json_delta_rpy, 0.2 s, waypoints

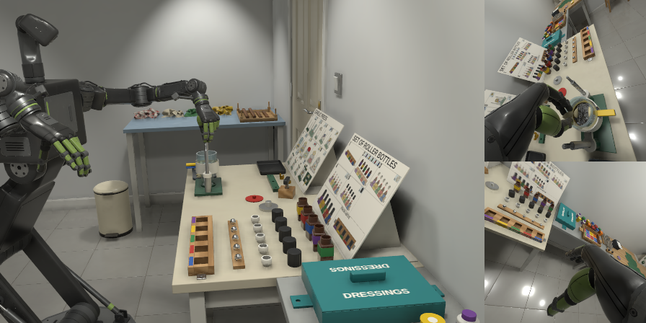R 365 -426 312, -1 0 -100, 100 0 -1, 96, tips 15 -12 123, 21 106 124, 4 106 125, -13 107 122, -28 104 102. L 496 344 203, -1 0 -100, -63 77 0, 9, tips 15 -34 124, 24 -58 125, 6 -58 125, -10 -42 56, -22 -41 51. Base. Camera 965 -1310 597, -18 94 -28, 98 18 -3

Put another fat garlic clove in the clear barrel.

{"right": {"position": {"x": -1.0, "y": 0.5, "z": 0.5}, "rotation": {"roll": 0.0, "pitch": -0.1, "yaw": 0.0}, "thumb": {"thumb_x": -0.1, "thumb_y": 0.0, "thumb_z": 0.0}}, "left": {"position": {"x": -0.3, "y": 0.6, "z": -17.0}, "rotation": {"roll": 0.0, "pitch": -0.2, "yaw": -0.1}, "grip": 0.00, "thumb": {"thumb_x": 1.1, "thumb_y": -11.5, "thumb_z": -3.7}, "index": {"index_x": -1.2, "index_y": 5.3, "index_z": -2.0}, "middle": {"middle_x": -0.4, "middle_y": 5.7, "middle_z": -2.7}, "ring": {"ring_x": -0.5, "ring_y": 0.5, "ring_z": 0.2}, "little": {"little_x": 0.7, "little_y": 0.8, "little_z": 0.8}}}
